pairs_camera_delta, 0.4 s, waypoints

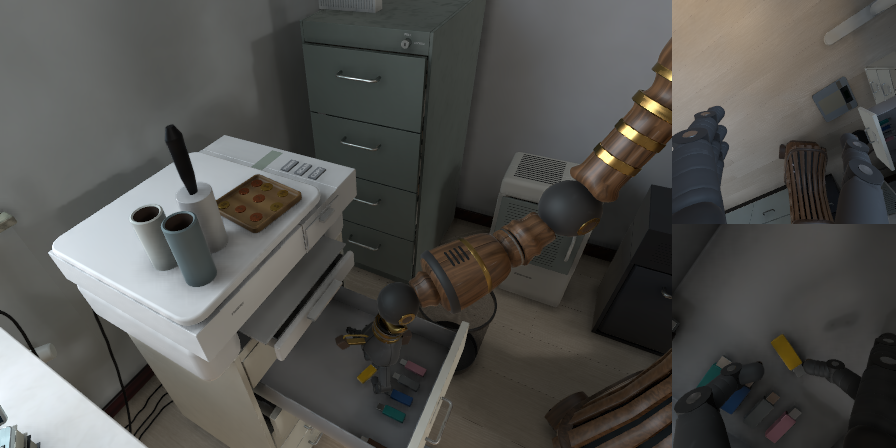R 75 317 897, -16 75 65, -23 -67 71, 40, tips 0 -30 129, 23 100 131, 0 28 130, -23 100 131. L 164 419 205, 7 76 65, -39 -58 72, 126, tips 0 76 145, 23 -74 147, 0 -74 147, -23 -74 147. Camera 852, -7 -76 -65

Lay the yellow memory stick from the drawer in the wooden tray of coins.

R: position x=-6 y=+14 z=+18 rotation rx=-0.1 ry=-0.4 rz=-1.3 grip=+1 thumb thumb_x=+0 thumb_y=+0 thumb_z=+0 index index_x=+0 index_y=+3 index_z=-3 middle middle_x=+0 middle_y=+0 middle_z=+0 ring ring_x=+0 ring_y=+3 ring_z=-3 | L: position x=+0 y=+0 z=+0
